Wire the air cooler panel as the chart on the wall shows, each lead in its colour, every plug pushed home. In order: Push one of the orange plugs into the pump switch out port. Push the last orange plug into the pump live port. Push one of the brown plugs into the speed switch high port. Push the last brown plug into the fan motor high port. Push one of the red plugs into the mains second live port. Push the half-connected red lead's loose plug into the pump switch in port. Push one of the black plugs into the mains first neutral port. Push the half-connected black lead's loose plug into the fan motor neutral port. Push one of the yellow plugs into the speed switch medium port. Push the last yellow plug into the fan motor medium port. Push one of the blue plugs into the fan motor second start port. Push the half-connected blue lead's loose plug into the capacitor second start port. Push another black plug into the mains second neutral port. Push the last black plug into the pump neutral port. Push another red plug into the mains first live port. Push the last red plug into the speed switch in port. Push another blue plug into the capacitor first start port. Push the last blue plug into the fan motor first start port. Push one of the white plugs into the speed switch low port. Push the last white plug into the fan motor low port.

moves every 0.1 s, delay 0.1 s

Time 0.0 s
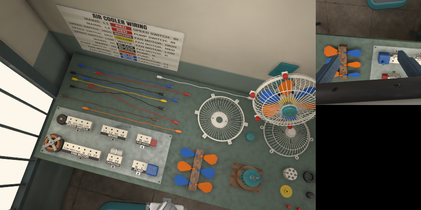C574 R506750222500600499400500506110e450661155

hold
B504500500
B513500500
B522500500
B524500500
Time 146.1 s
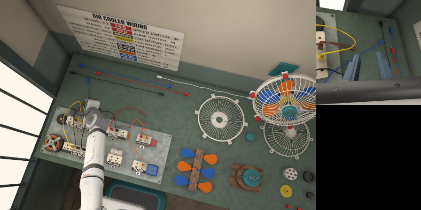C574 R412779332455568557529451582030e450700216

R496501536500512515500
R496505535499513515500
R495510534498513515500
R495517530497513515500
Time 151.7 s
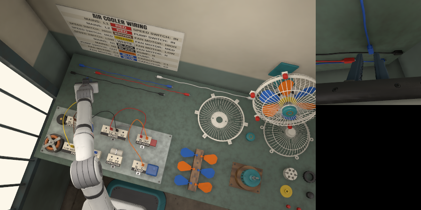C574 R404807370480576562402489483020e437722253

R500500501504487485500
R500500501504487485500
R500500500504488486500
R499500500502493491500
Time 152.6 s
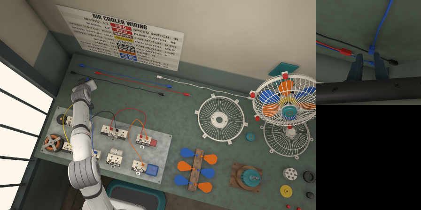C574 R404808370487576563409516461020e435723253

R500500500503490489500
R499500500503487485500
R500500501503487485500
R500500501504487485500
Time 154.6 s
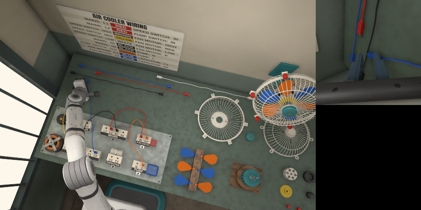C574 R403808372500567574516573434020e431724252

R500501500502488484500
R499501501502488484500
R499500501502487485500
R500500501502487485500
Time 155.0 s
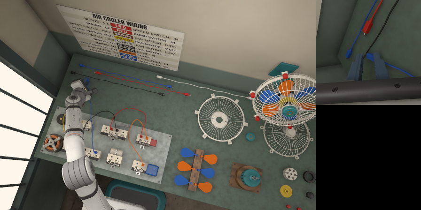C574 R403809372502564577543568441020e430724252

R500500501503487484500
R499500501503487484500
R499501500502488484500
R500500500502488484500
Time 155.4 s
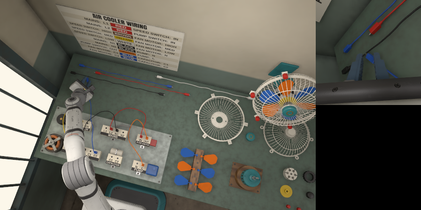C574 R402809373501561579567558454020e430724253

R500501500502487484500
R499500501502487484500
R500500501502488485500
R499500501502488485500
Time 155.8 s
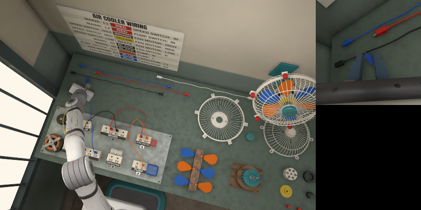C574 R402809373501558581586542469020e430724253

R500501501502488484500
R500501500502487484500
R500501500502487484500
R500500501503488484500
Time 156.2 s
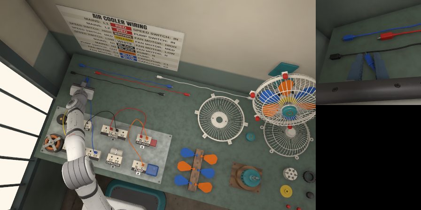C574 R402809373499556583597522486020e430724253

R499501501503489485500
R498504502502491489500
R498507504501495493500
R498508504500498497500
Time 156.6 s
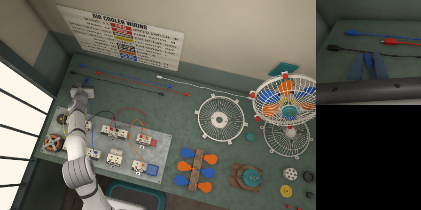C574 R402810374497553585600502503020e430725253

R499508501
hold
hold
R500501500
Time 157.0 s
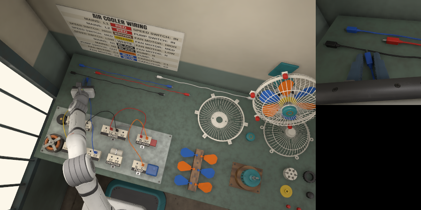C574 R401813375496553585600500505020e429727255

R500501500500500500480
hold
hold
hold
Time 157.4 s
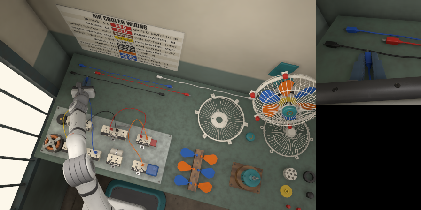C574 R401813375496553585600500504012e429727255

hold
hold
R500499500
R499487500500501502500
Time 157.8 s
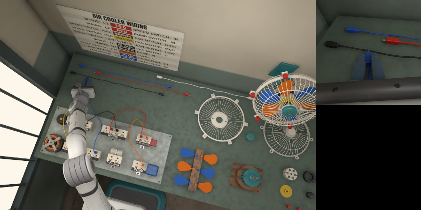C574 R401813375496553585600500504011e429727255

R500473500500502504500
R500466499501506509500
R502470497502510513500
R504476492502512515500
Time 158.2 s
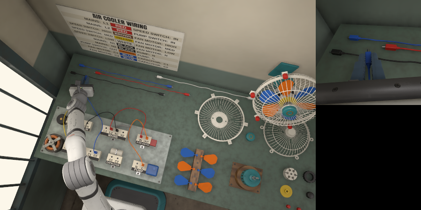C574 R401804374496552585600506501011e431723252

R508479485500513516500
R511483480499513516500
R512487478498513515500
R512489477498513515500
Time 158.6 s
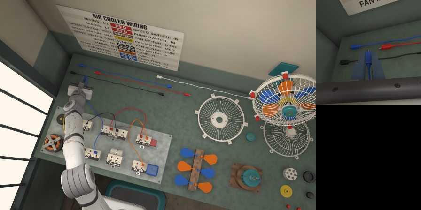C574 R404796369500551586595527483011e432717245

R513489476498513515500
R513490476499514515500
R513490476499514515500
R512490477499513515500
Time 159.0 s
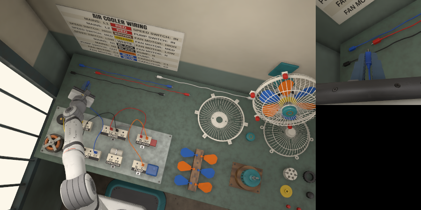C574 R410791360505554584582546466011e435711237

R513490477499513515500
R513490477499514515500
R512490477500514515500
R512489477500514515500
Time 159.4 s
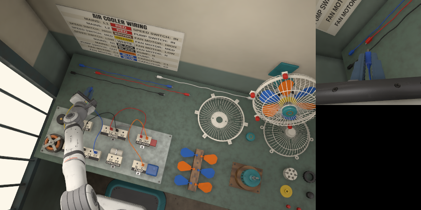C574 R414788352508556582565559453011e438706228

R513490477500514515500
R513490477500514515500
R512490477500514514500
R512490477500513514500
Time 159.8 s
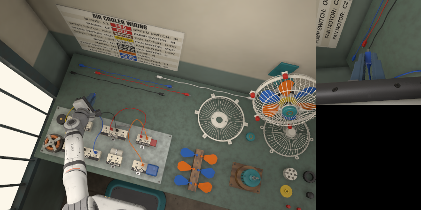C574 R420783341512559580537572441011e442702220

R512490477501513515500
R513490478501514515500
R512491479501514514500
R507494487500509509500
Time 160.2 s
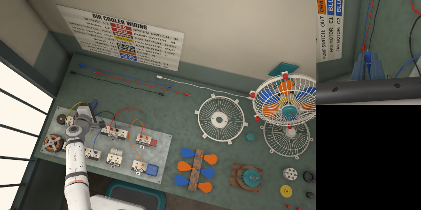C574 R425779332515561578510577437011e446699210

hold
R500500500
R500500500
hold
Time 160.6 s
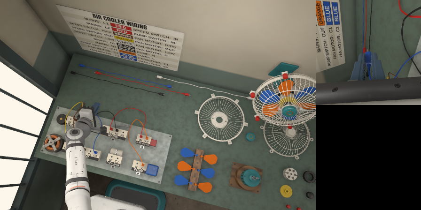C574 R427778329516562576499578437011e447698207

B494500500
B482500500
B469500500
B460500500
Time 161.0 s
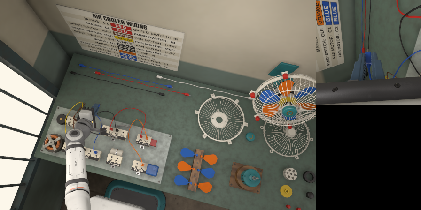C574 R427778326516563576499577437011e446698204

B459500500
B464500500
B476500500
hold
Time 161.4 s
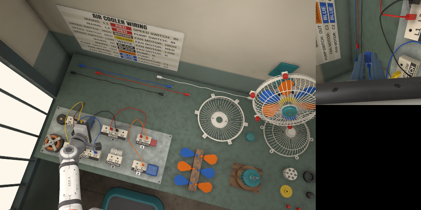C574 R423777310516562577499578437011e443698189

hold
hold
hold
hold
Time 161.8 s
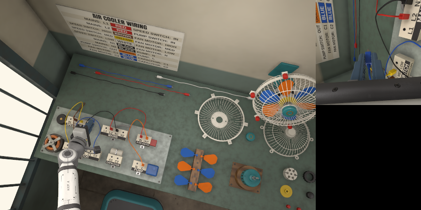C574 R422778308516562577499578437011e442698186

hold
R505500491500505506500
R509500483500510511500
R512500478499513514500
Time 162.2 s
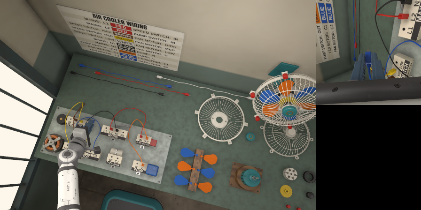C574 R423778307516563576496578437011e442698185

R512501479499513514500
R512502479499513515500
R512501479500513514500
R511500479500513514500
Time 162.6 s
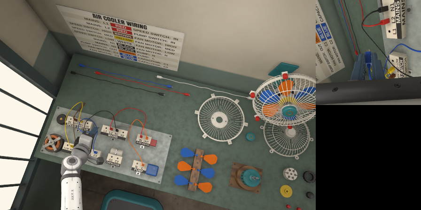C574 R428778298517567573469573440011e446697178

R511501479500513514500
R512500479500513514500
R512500479500514514500
R511501480500514513500
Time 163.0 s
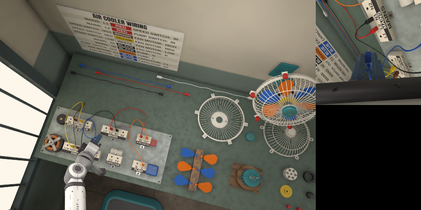C574 R433778290516570570445565448011e448696170

R511501480500514513500
R511501480500514513500
R511501480501514514500
R510501480501514513500
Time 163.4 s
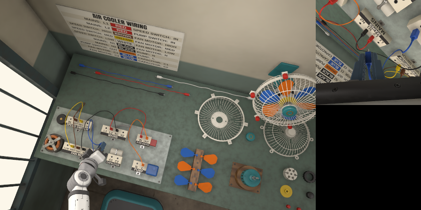C574 R437779282516573566425553461011e451696162

R511500480501514513500
R511500481501514513500
R511501481501514513500
R510501483501514513500
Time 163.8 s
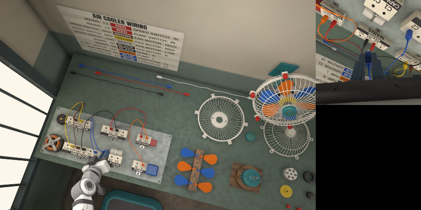C574 R442779274515575564410537478011e453697154

R511503485500514512500
R510506488499514512500
R509511490498515512500
R507515489497515512500
